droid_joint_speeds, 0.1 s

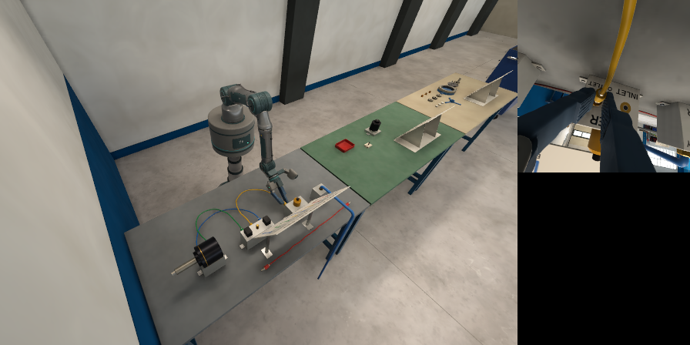R joints 1 65 104 -9 -40 2, 720 7 60, 77 8 -63, -11 99 0, 15. Torso joints 369. Base. Camera 1365 -582 1196, -59 36 -72, 50 86 2

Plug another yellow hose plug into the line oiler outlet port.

[0.00, 0.01, -0.02, 0.00, 0.01, 0.00, 1.00, 0.000, 0.000, 0.000, 0.00]
